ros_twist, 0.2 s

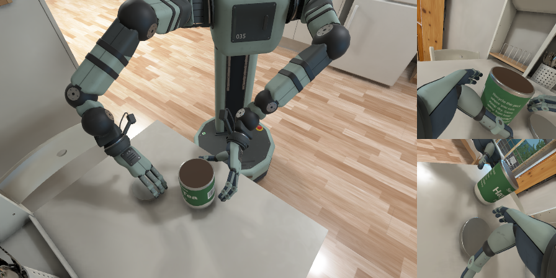R 568 -379 815, 2 -3 -100, 66 75 -1, 81, tips 10 -29 92, 18 109 90, 3 110 91, -15 108 90. L 609 -204 849, 30 -88 -38, -95 -33 1, 81, tips 13 24 96, 18 -103 95, 3 -105 96, -10 -102 95. Camera 912 -220 1372, -64 4 -77, 10 99 -3

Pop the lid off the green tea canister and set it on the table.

right_twist: {linear: {x: 0.001, y: 0.000, z: 0.198}, angular: {x: 0.00, y: 0.00, z: 0.00}}
right_gripper: {position: 0.081}
right_thumb: {thumb_x: 0.013, thumb_y: -0.005, thumb_z: -0.001}
right_index: {index_x: 0.000, index_y: 0.000, index_z: 0.000}
right_middle: {middle_x: 0.000, middle_y: 0.000, middle_z: 0.000}
right_ring: {ring_x: 0.007, ring_y: 0.008, ring_z: -0.010}
left_twist: {linear: {x: -0.057, y: 0.153, z: 0.103}, angular: {x: 0.00, y: 0.00, z: 0.00}}
left_gripper: {position: 0.081}
left_thumb: {thumb_x: 0.007, thumb_y: -0.004, thumb_z: -0.001}
left_index: {index_x: 0.000, index_y: 0.000, index_z: 0.000}
left_middle: {middle_x: 0.000, middle_y: 0.010, middle_z: 0.008}
left_ring: {ring_x: 0.000, ring_y: 0.000, ring_z: 0.000}
